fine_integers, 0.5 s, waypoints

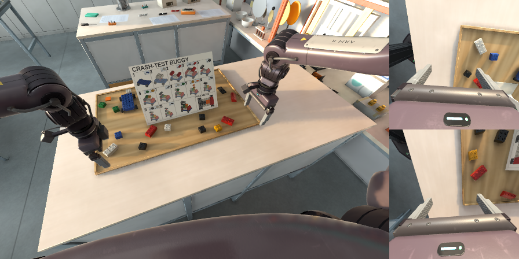R 540 -329 189, 0 0 -100, 98 21 0, 110. L 442 270 188, 0 0 -100, 98 21 0, 110. Base. Head -8 54. Camera 130 -9 686, 58 -9 -81, -14 -99 0
54031,-32873,18908,-19688,-24429,-6,11000,44201,27029,18784,-19692,-24464,-3,11000,0,0,0,-1434,9389

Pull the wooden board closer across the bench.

55141,-33241,16061,-19686,-24420,-21,7000,45026,24433,16657,-19692,-24454,-20,7262,1,9,0,-1420,9381
